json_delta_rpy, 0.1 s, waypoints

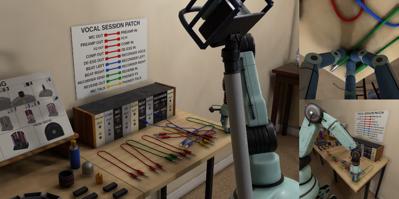R 278 -305 14, -1 0 -100, 25 -97 0, 6, tips 0 -16 146, 7 6 144, -4 6 143. Base. Camera -597 1187 782, 65 -68 -33, -72 -69 0

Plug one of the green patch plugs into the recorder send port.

{"arm": {"position": {"x": 1.4, "y": 0.1, "z": 19.5}, "rotation": {"roll": 0.3, "pitch": -0.4, "yaw": -0.5}, "thumb": {"thumb_x": 0.0, "thumb_y": 23.2, "thumb_z": -13.2}, "index": {"index_x": -16.0, "index_y": -17.3, "index_z": -15.0}, "middle": {"middle_x": 10.0, "middle_y": -16.0, "middle_z": -10.0}}, "base": {"forward": -0.1, "left": 0.2, "turn_left": 0.0}}
